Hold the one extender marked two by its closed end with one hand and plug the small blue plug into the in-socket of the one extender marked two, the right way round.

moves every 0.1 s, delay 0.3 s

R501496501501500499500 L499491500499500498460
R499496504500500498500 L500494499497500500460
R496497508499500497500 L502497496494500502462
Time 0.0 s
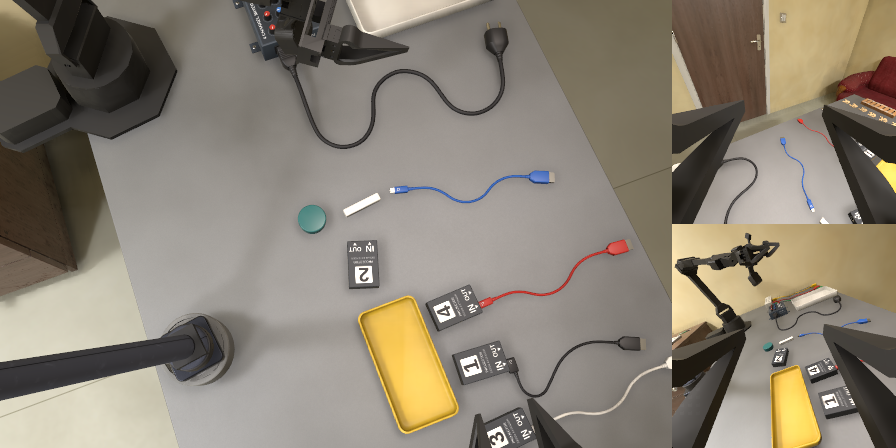C576 R547675244470508595591532526066 L521648348597509479481487403066

R490500515496500495500 L504502494490499506500
R485503521494501493500 L505506491486498509500
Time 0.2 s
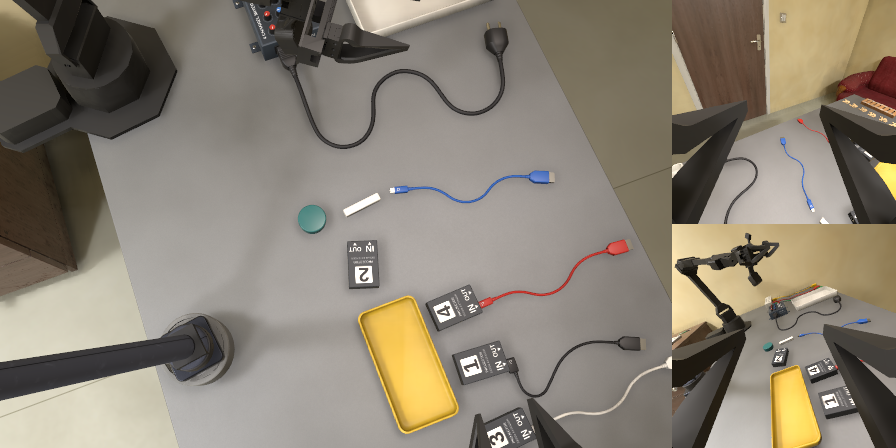C576 R547675244470508595591532526066 L521648348597509479481487403057

R481507526492501492500 L505506490482498511500
R480513529490501492500 L504507490480497513500
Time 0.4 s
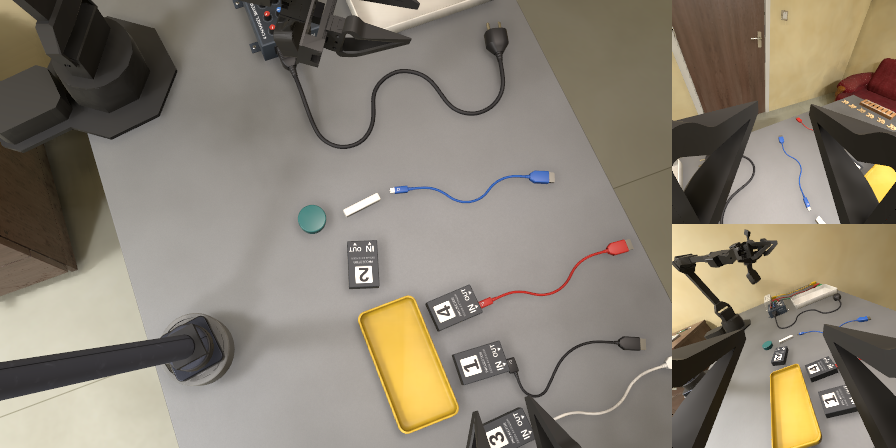C576 R546676245470510595591531526066 L521650348597511479481483403039

R481514528490501493500 L504506492480496512500
R484512526491501494500 L504504493484497510500
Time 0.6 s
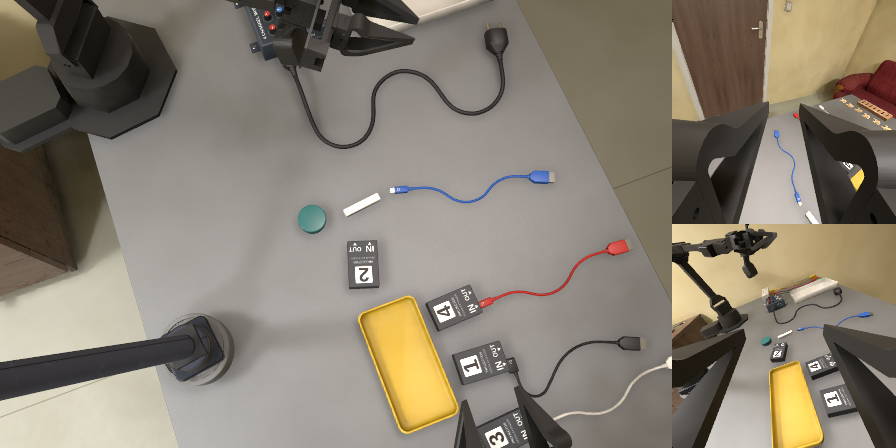C576 R543678248470516594592530524066 L522652347597516480484475405024

R486510523492501494500 L503500494489498506500
R491504518 L502495495493499503500
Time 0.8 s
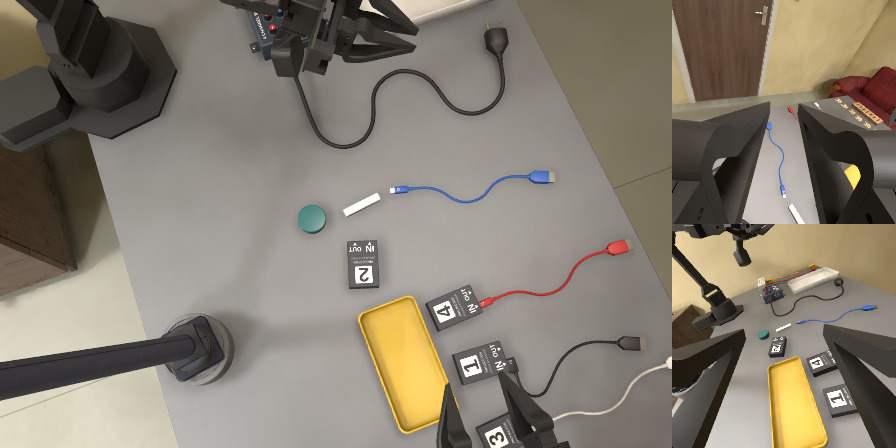C576 R539681252471523593594527522066 L522655346596521480489462408024

R495499512498501497500 L502492497
hold
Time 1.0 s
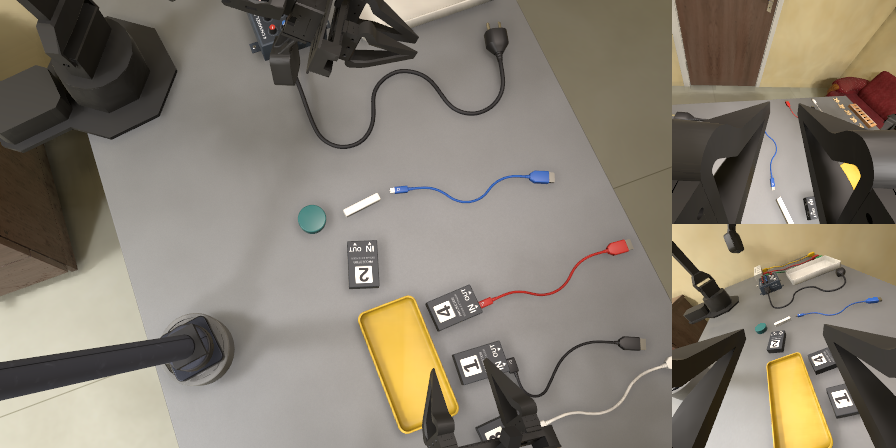C576 R536684256472530591594526520066 L523657345594526479493454411024

R502494505 L502490498
hold
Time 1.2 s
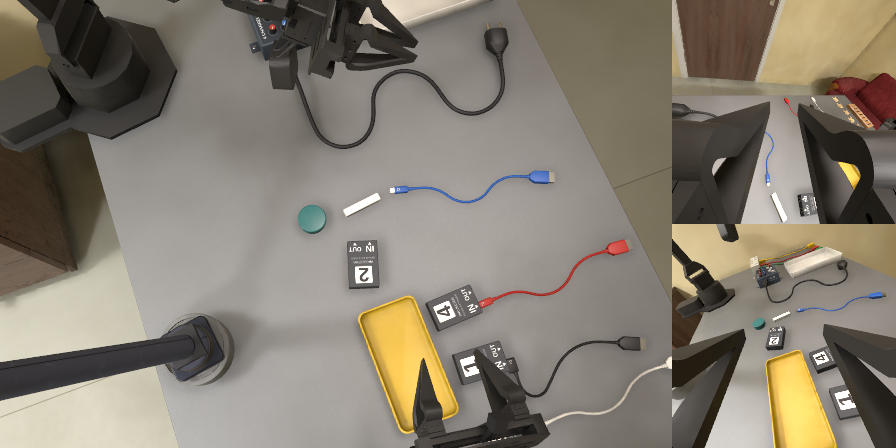C576 R534686258473534590595524520066 L523658345594528479495451413024

R499496508500500499500 L502492497496500499500
R495499513498500497500 L503495495492498503500
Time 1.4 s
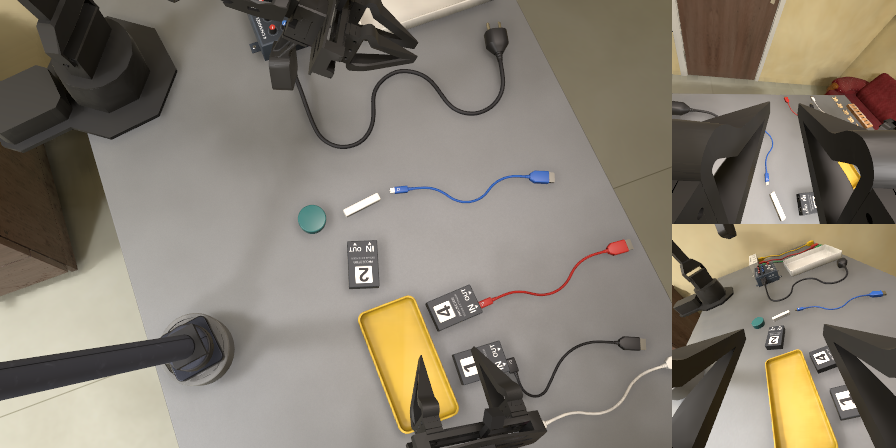C576 R534687259474535590595524519066 L523658345594528479496451413024

R487505521494500495500 L504499493487497507500
R480510528490500493500 L506502491483495510500
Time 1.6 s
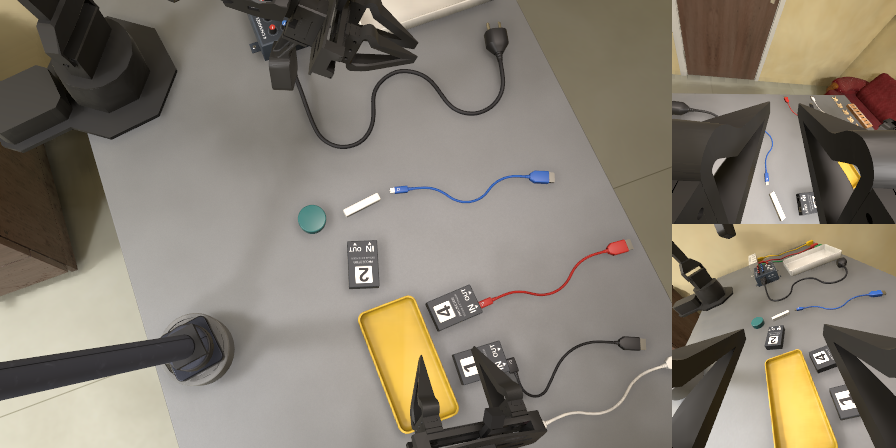C576 R534687259474535590595524519066 L523658345594528479496451413024

R476515532488500491500 L506505491482494512500
R474517533487500490500 L505506490482493513500
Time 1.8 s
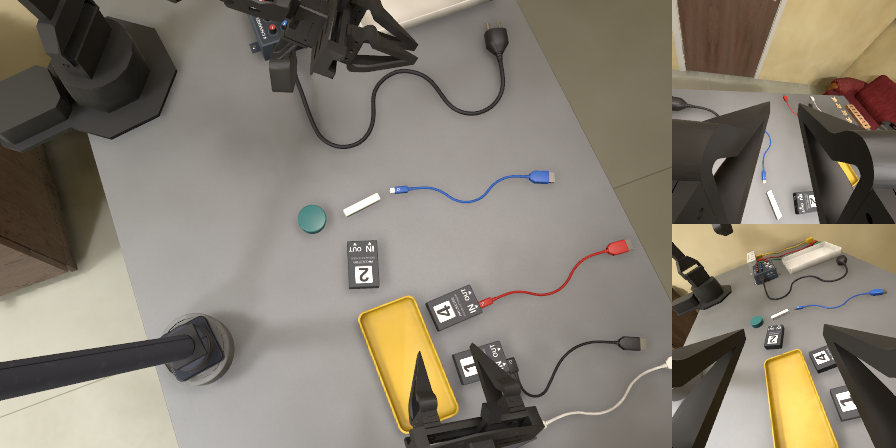C576 R533688260474537589596523518066 L523659344593530479498447415024

R476518532488500490500 L505506490483493513500
R480516530490500491500 L505506491484492513500
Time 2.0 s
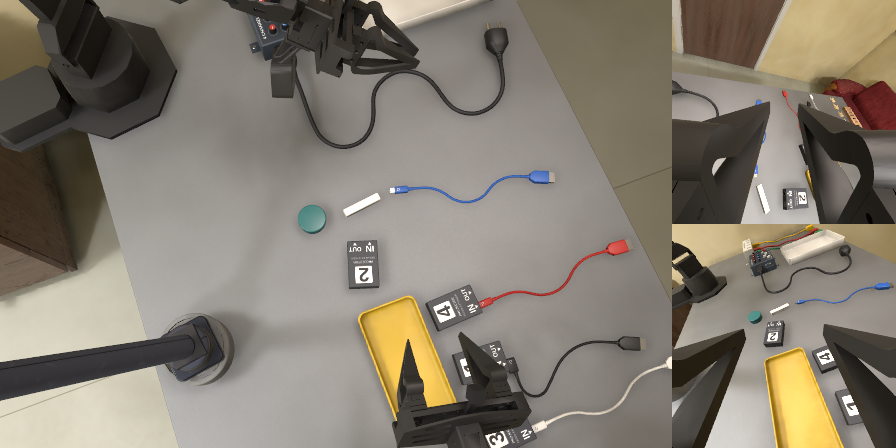C576 R530691264476544586596522516066 L524661343591535479505438421024

R484514527492499491500 L505506491484492513500
R487511524494499492500 L504507490484491513500
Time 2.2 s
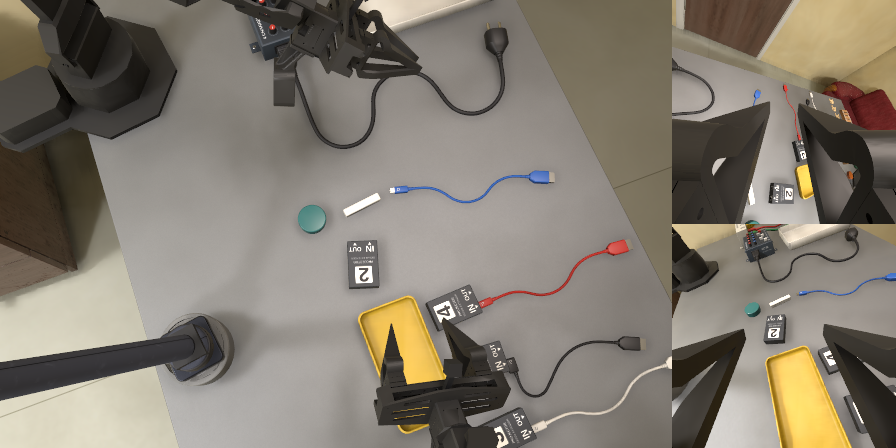C576 R525695269478553582597518514066 L524664342589540478514431429024

R489509521495499493500 L504507490484490513500
R490507519496498493500 L504507490484490513500
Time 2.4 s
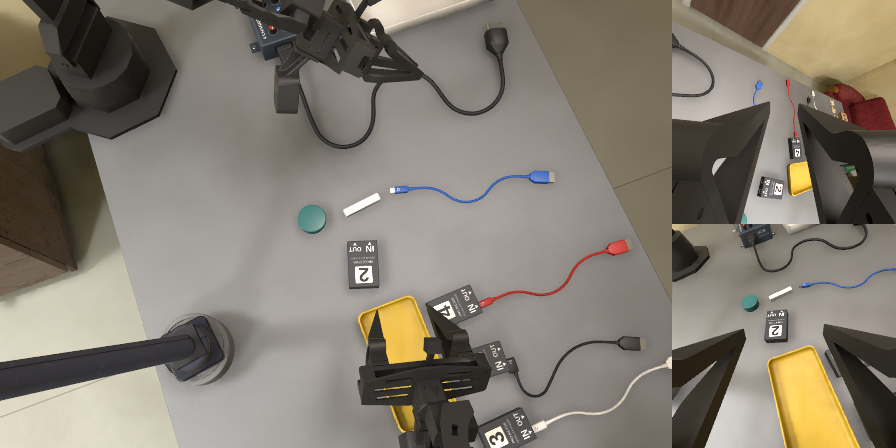C576 R522699273480559578598516513066 L525667341586546479524426437024

R491507517496498493500 L504506490485489513500
R492507517496498493500 L505506491485489513500
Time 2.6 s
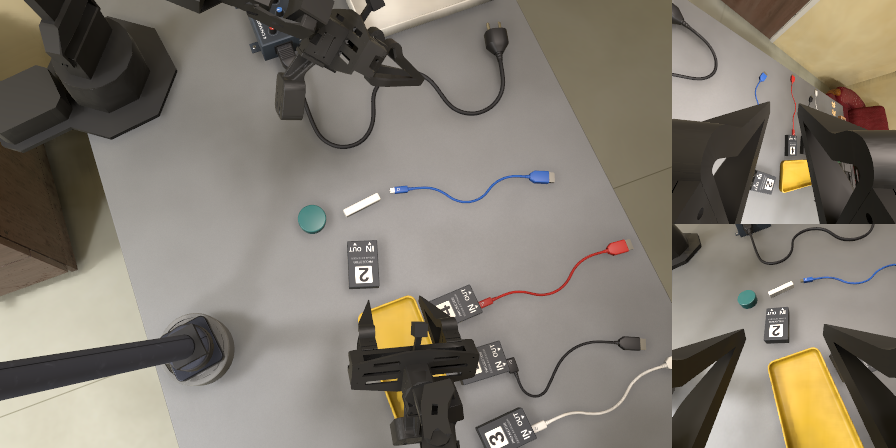C576 R519702276482564575598513512066 L525670340583551479534423445024

R493508516496498494500 L505507490485488513500
R494508516497498494500 L505508490486488513500
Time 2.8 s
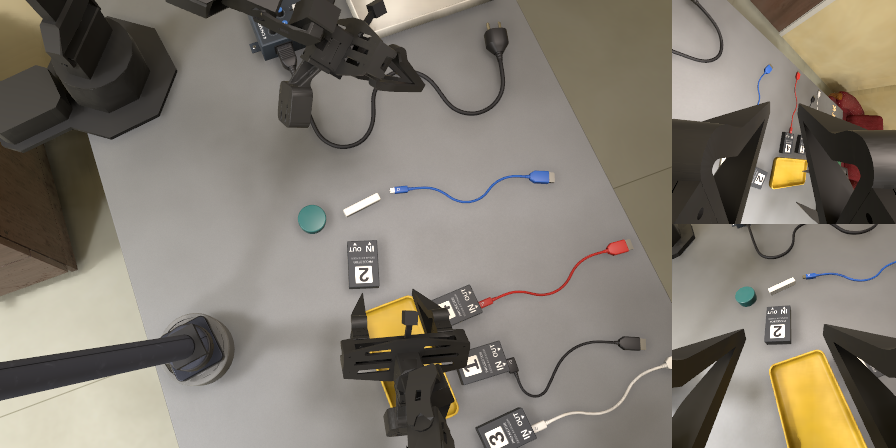C576 R518704278484567573599512511066 L525672338580557479543422455024

R495510516497498494500 L505508490486486513500
R494511516496498494500 L505507490486486513500
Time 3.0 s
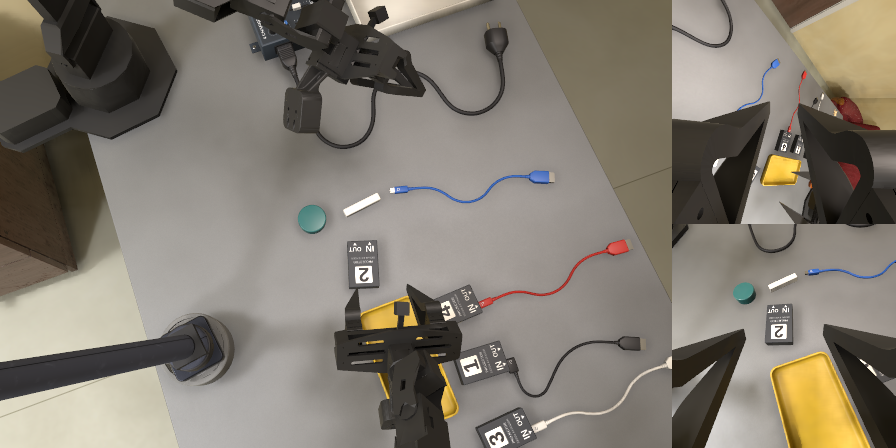C576 R516706280485570570599510511066 L526675337576562480553423465024

R494513516496498494500 L505506490487486513500
R494515515495498493500 L506507491488486513500
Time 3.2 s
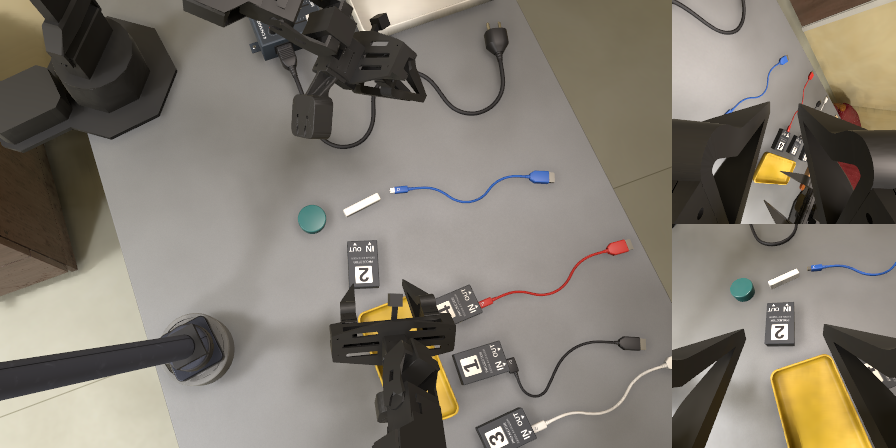C576 R516709281487572568599508511066 L526678336572566480562425476024

R495514514495498494500 L506507491488485513500
R497512512496498494500 L506507490488484513500
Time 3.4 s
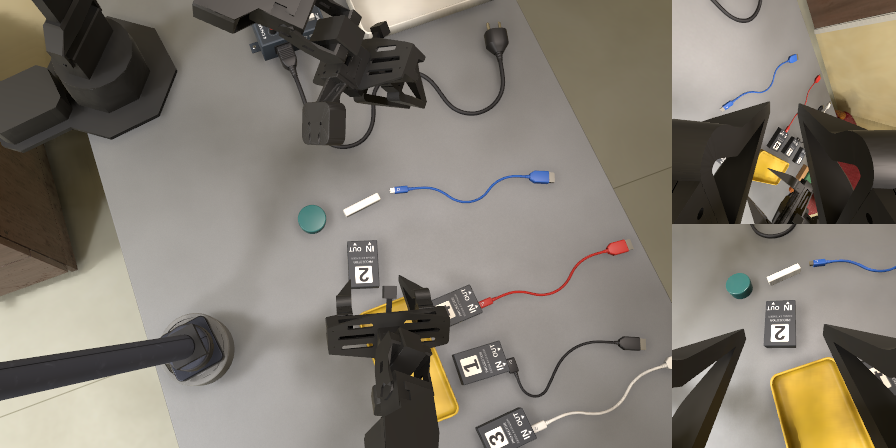C576 R515713284489576564599506510066 L526681334567572481572431490024

R498507510498498495500 L505507490489483513500
L504507490490483513500
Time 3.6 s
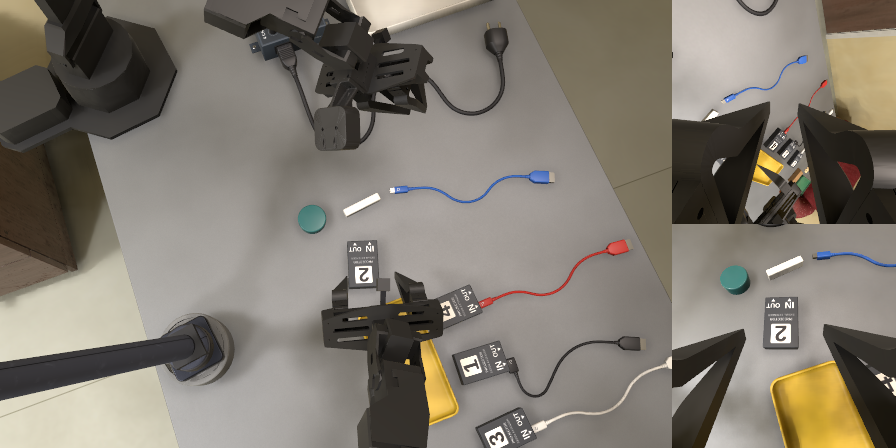C576 R514716285491578562599504510066 L527683334563575482576436498024

L504508490491483513500
L504509491491483513500
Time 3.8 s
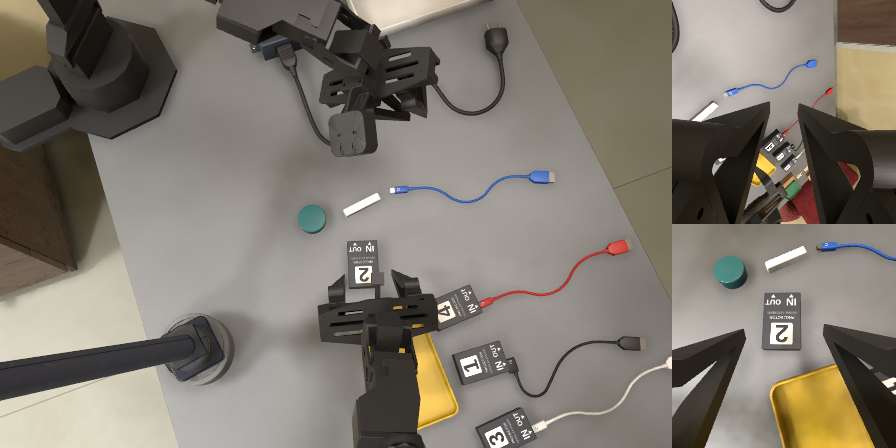C576 R514719286493581559599501511066 L528687332557580483582445513024

L504509492492482512500
L504508492492482512500
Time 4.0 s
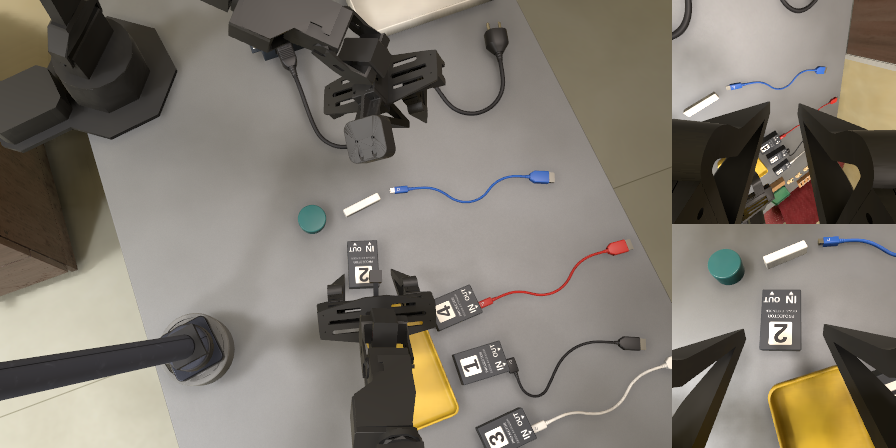C576 R514720286494581558599500511066 L528689332553583484584451521024

L504508491493481512500
L504508490493481512500
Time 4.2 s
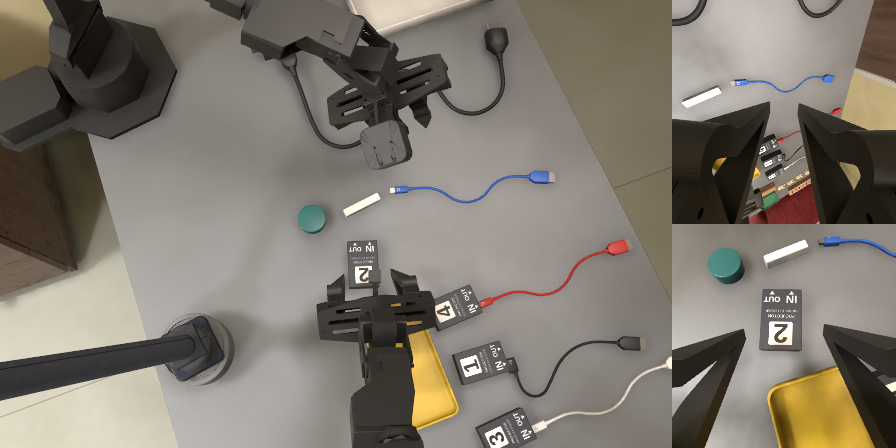C576 R514720286494581558599499511066 L528692331547587485585459532024

L504508490494481512500
L504508490494481511500
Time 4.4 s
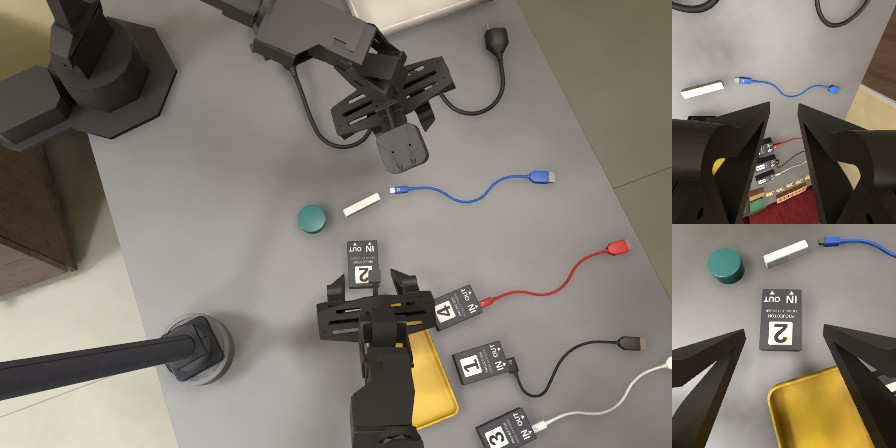C576 R514720286494581558599499511066 L528694330542590487584467543024

L504508491495481511500
L504508491496480511500
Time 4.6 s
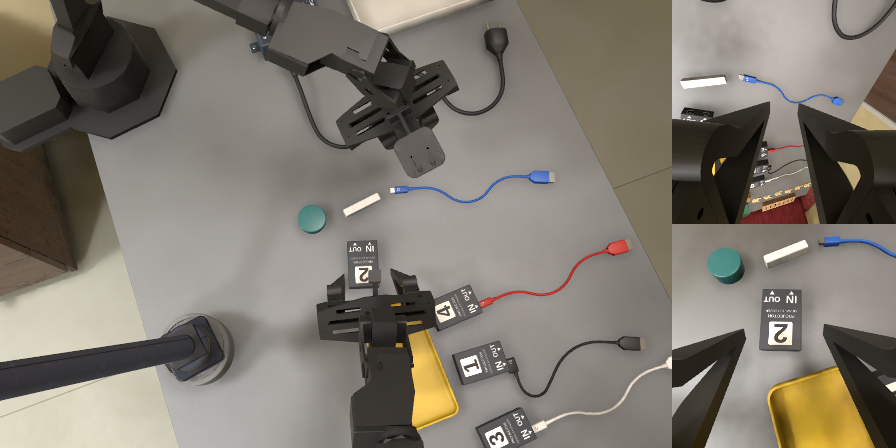C576 R514720286494581558599499511066 L528697329536593488581476554024

L504508491497480511500
L503508491497480511500
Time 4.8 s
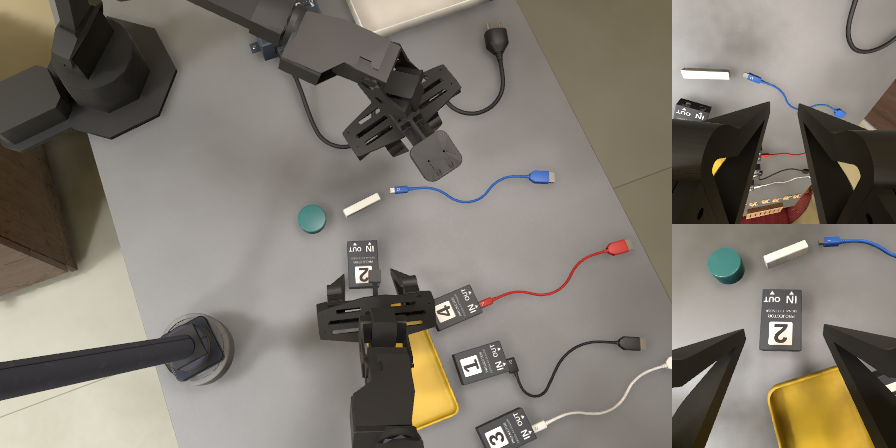C576 R514720286494581558599499511066 L528700328530595489575483564024

L503509491498480510500
L503509492498479510500
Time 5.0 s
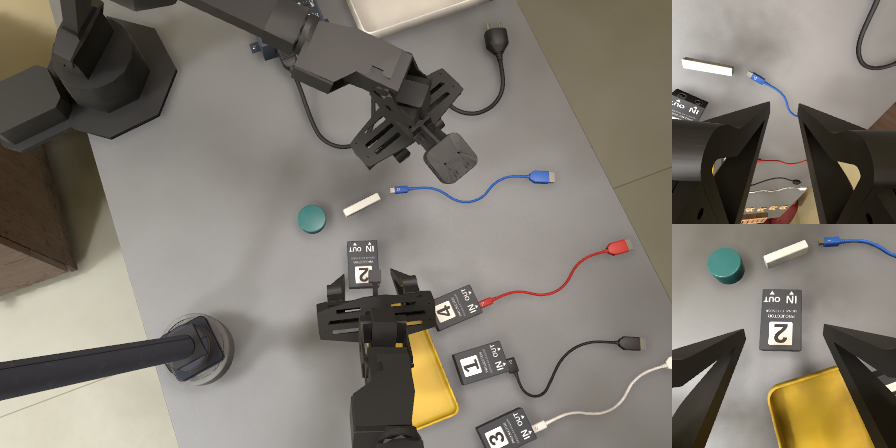C576 R514720286494581558599499511066 L528703327524597491568490573024

L503509492499479510500
L503509493500479510500
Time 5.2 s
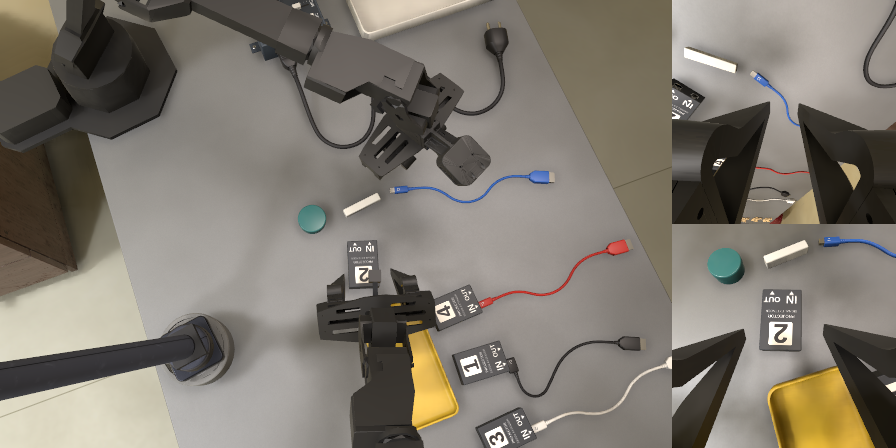C576 R514720286494581558599499511066 L528706326518598492559496580024

L503509493501479509500
L503509493501479509500
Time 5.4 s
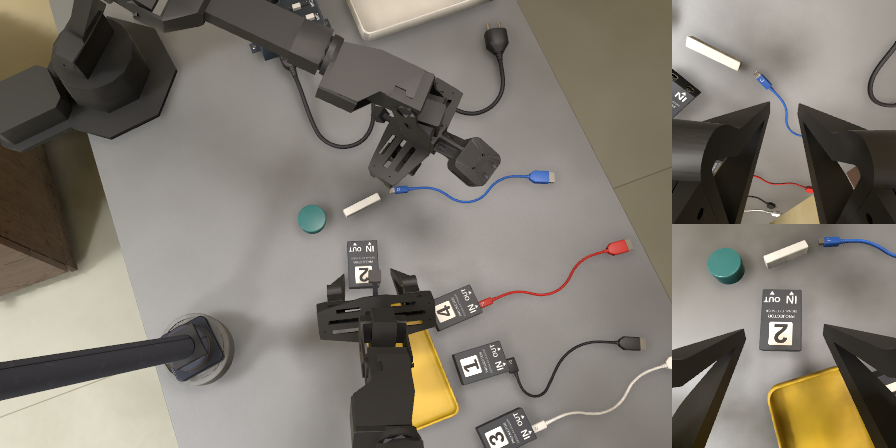C576 R514720286494581558599499511066 L529709325512599494549499587024

L503509493502479509500
L503509494502479509500
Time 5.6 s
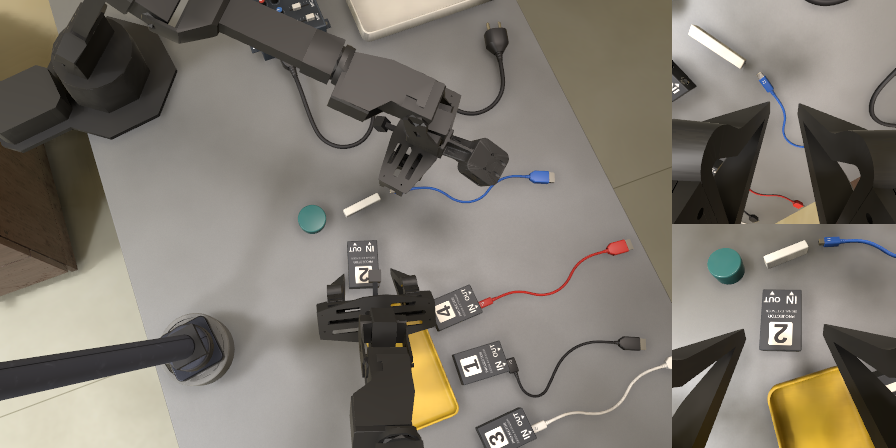C576 R514720286494581558599499511066 L529711325506600495537502593024

L503508495502480508500
L502507495503481507500
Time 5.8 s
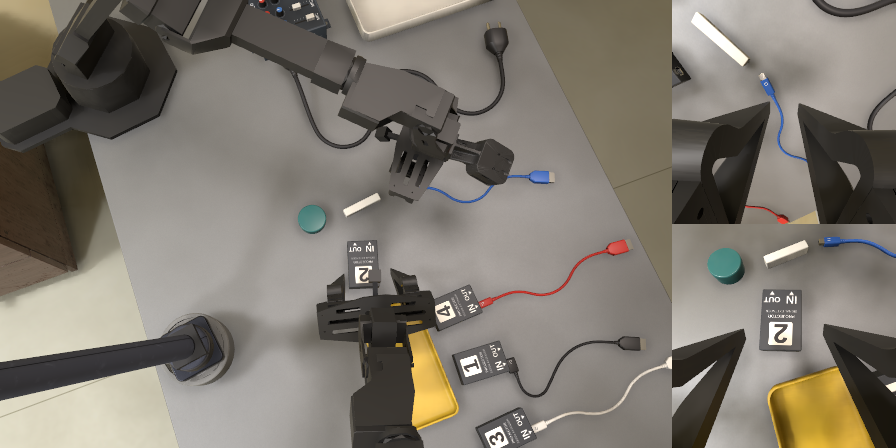C576 R514720286494581558599499511066 L529714324501600497525503597024

L502504496503484505500
L502502496502487504500
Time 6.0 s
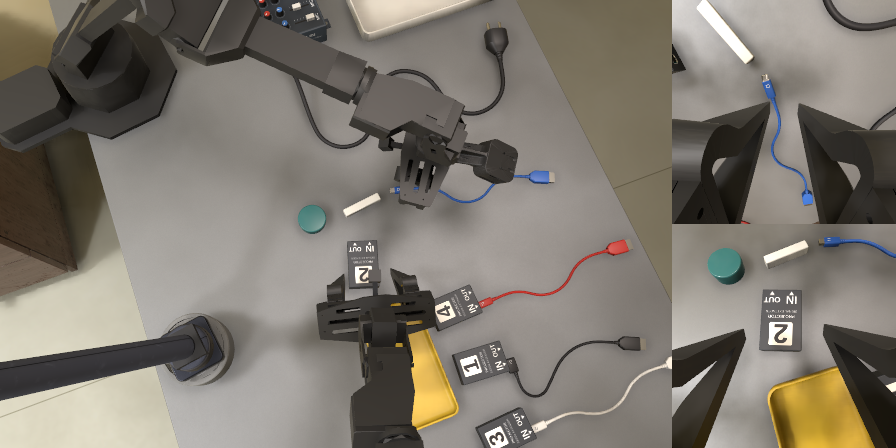C576 R514720286494581558599499511066 L528717324495600499512502599024

L503498496
L503495497500496500500
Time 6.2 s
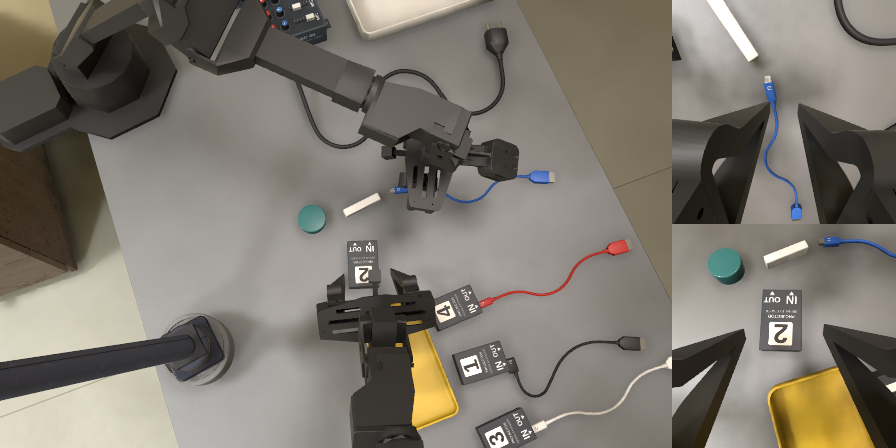C576 R514720286494581558599499511066 L528720324490599500501500600024

hold
hold
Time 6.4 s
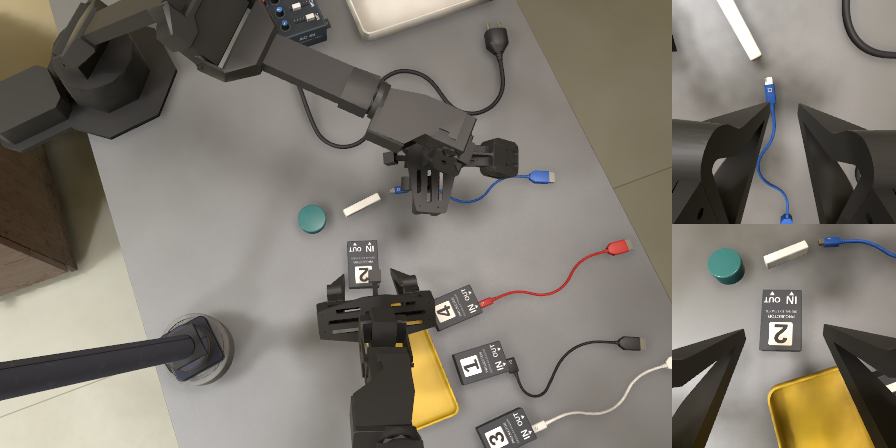C576 R514720286494581558599499511066 L528721323487599501494498600024

R498498506501500501500 L504492496496497496500
R496504507 L503493495493494494500
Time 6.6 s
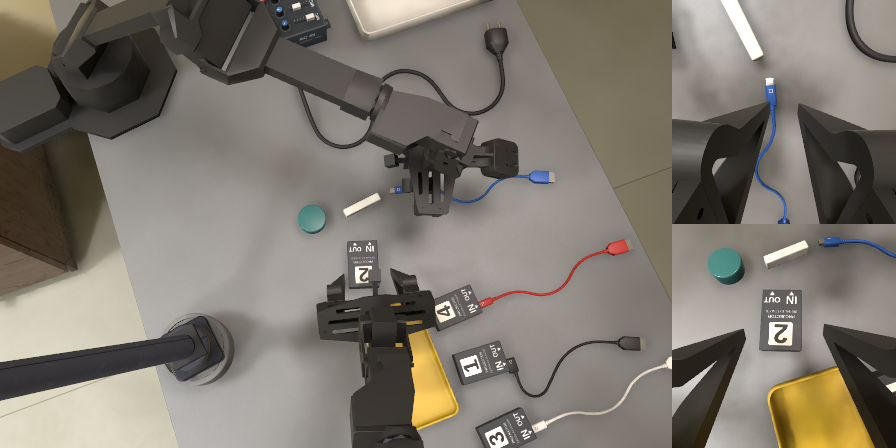C576 R514720286494581558599499511066 L528722323486599501492498600024

R496509508500501502500 L502497495491491493500
R496510510 L503495496491490492500
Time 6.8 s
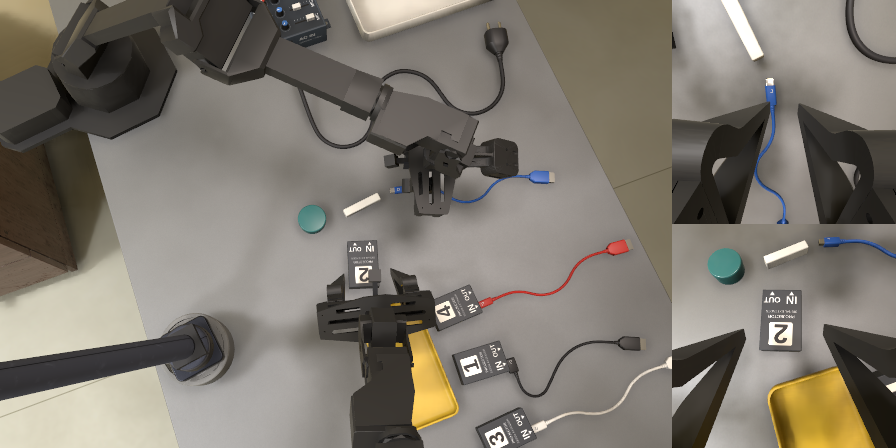C576 R514720286494581558599499511066 L528722323485599501492498600024

R496509510501501501500 L504494498492491492500
R496508510 L503496498493493493500
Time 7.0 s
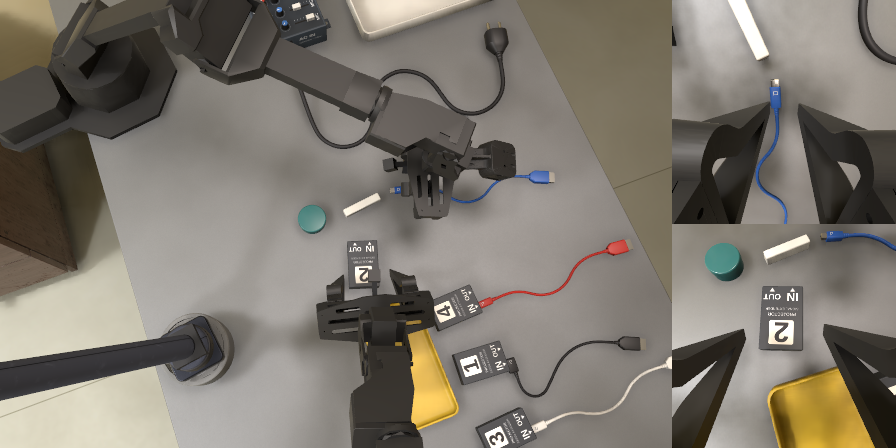C576 R513722286494582557599500511066 L528725322486599498488500599024

R496506510 L502500499496496495500
R497503510 L501502499497498497500
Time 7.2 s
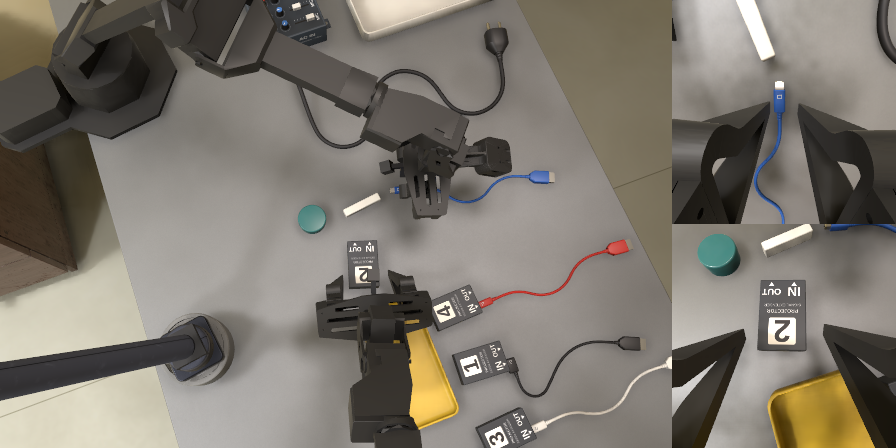C576 R513725287493582556599501510066 L528727322489599493483505598024

R498499509 L502498500499499498500
L502498500499499499500
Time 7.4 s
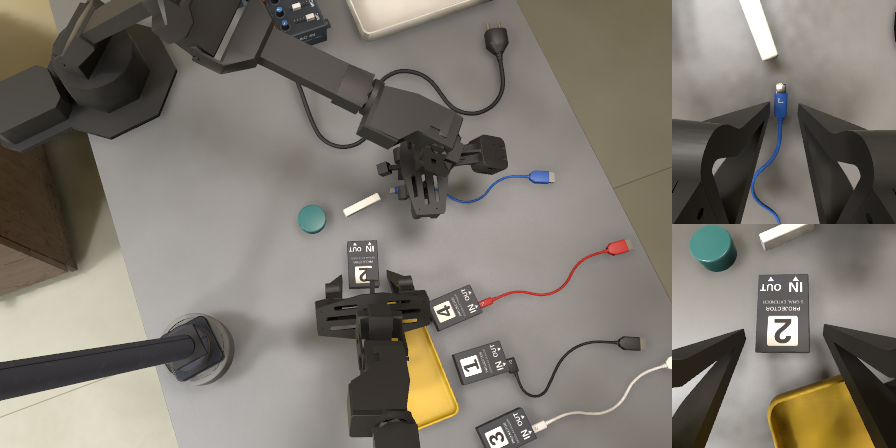C576 R513728287493583556599501510066 L527729322491599490480508598024

hold
R498492507502500501460 L502498500499499499476
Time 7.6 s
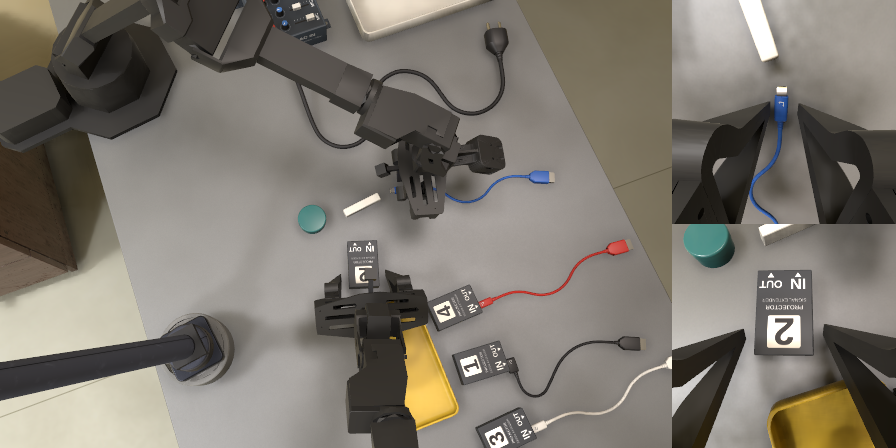C576 R512730288493583556599501510066 L527730321492599489479509597024

R498492507502500501460
R499493506502500500460
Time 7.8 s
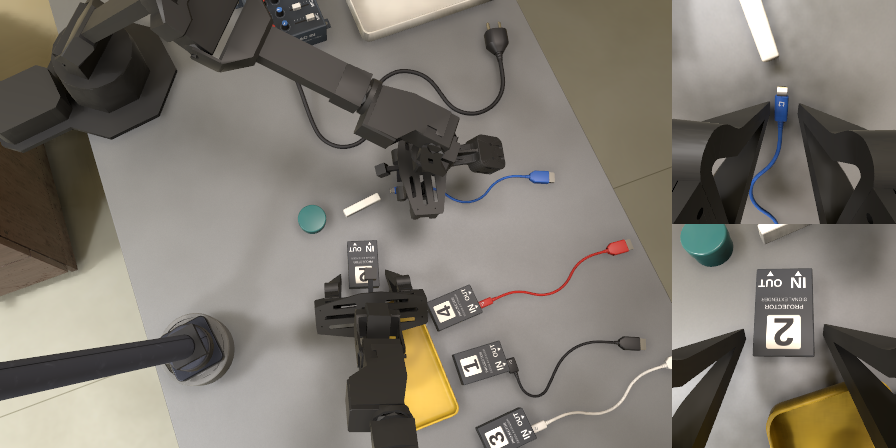C576 R512730288493583556599501510066 L527730322492599489479509597024

R499493506502500500460
R499493506502500500460
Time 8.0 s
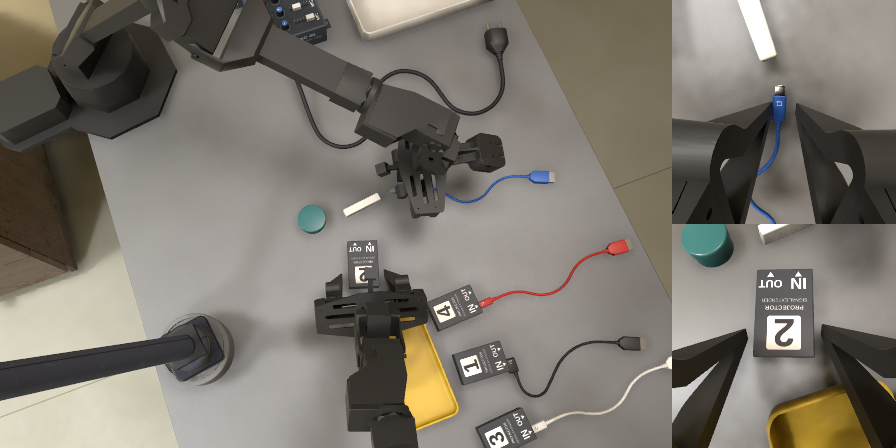C576 R512730288493583556599501510058 L527730322491599489478509597015

R499493506502500500490
R499493506502500500490
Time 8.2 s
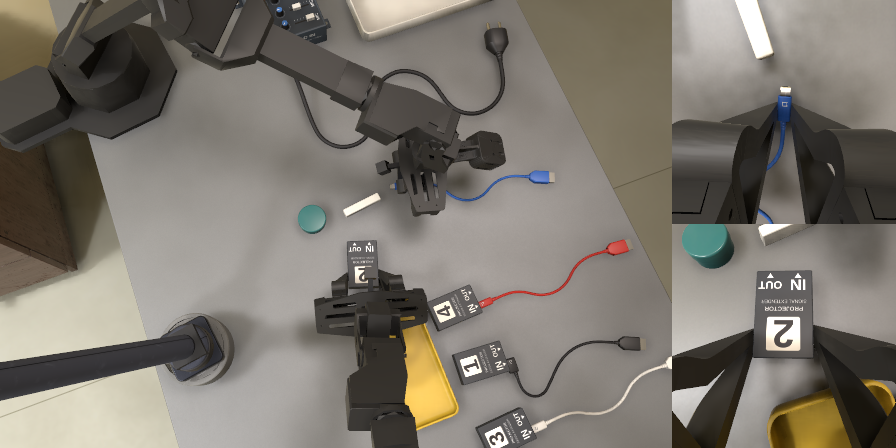C576 R512730288493583556599501510045 L527730323491599489477509597010

R499493506502500500490
hold
hold
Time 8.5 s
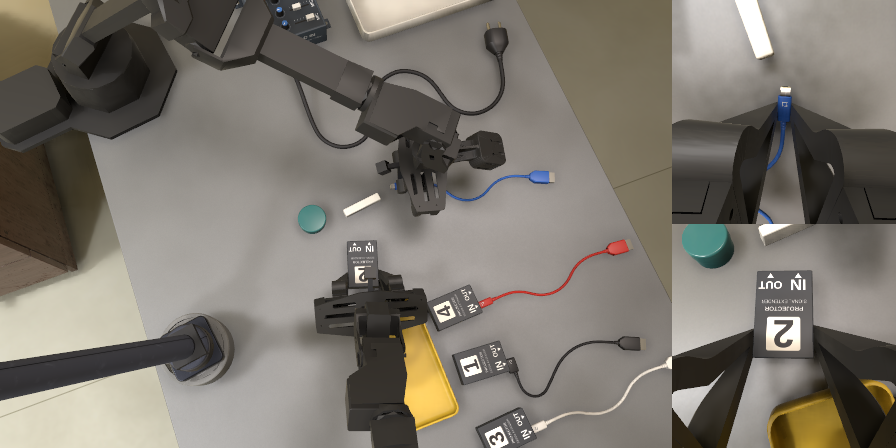C576 R512730288493583556599501510045 L527730323491599489477509597010

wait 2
R501481507503499500500 L504484497499497497500
R502470508504498499500 L506472499498492496500
